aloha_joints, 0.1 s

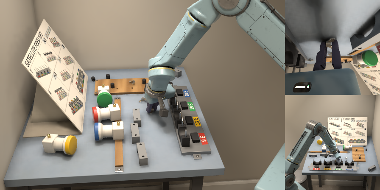R joints -5 46 4 103 -50 21 65, 635 50 18, 32 -12 -94, 36 93 0, 13. Torso joints 512. Base. Camera -3 929 692, 53 -69 -49, -80 -61 -1
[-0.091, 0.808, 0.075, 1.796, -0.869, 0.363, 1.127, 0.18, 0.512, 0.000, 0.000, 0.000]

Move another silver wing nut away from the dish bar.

[-0.097, 0.814, 0.068, 1.794, -0.869, 0.362, 1.134, 0.00, 0.512, 0.000, 0.000, 0.000]
